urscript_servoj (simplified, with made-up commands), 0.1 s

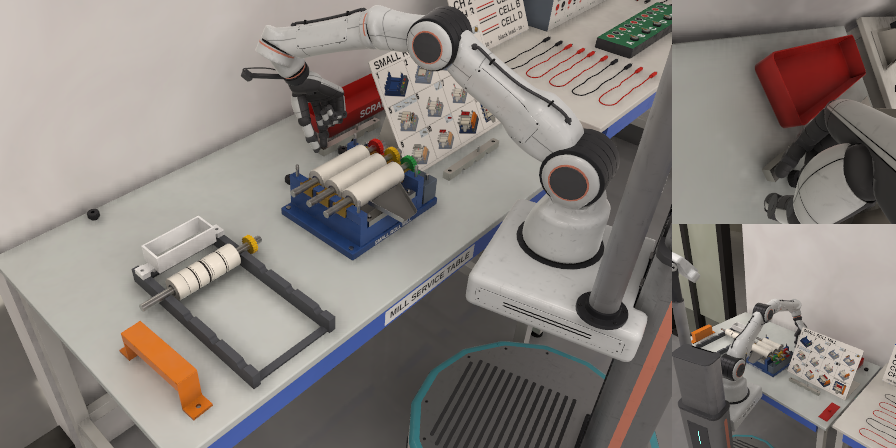R joints 4 54 58 -56 99 50, 705 -122 844, -34 21 -92, 6 -97 -24, 10, tips 21 44 177, 24 88 178, 6 62 106, -14 57 94, -30 55 84. Torso joints 470. Base. Camera -81 1126 1762, 40 -67 -63, -86 -51 0
servoj([0.0689, 0.9407, 1.0047, -0.9852, 1.7357, 0.8742])
rq_move(237)
set_thumb([0.021, 0.044, 0.177])
set_index([0.024, 0.088, 0.178])
set_middle([0.006, 0.062, 0.106])
set_ring([-0.014, 0.057, 0.094])
set_little([-0.030, 0.055, 0.084])
set_torso([0.470])
set_base([0.000, 0.000, 0.0000])

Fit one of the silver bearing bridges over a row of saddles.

servoj([0.0404, 0.9641, 0.9700, -0.9786, 1.7648, 0.8758])
rq_move(235)
set_thumb([0.021, 0.044, 0.176])
set_index([0.025, 0.090, 0.178])
set_middle([0.004, 0.062, 0.105])
set_ring([-0.014, 0.058, 0.093])
set_little([-0.029, 0.055, 0.084])
set_base([0.000, 0.000, 0.0001])
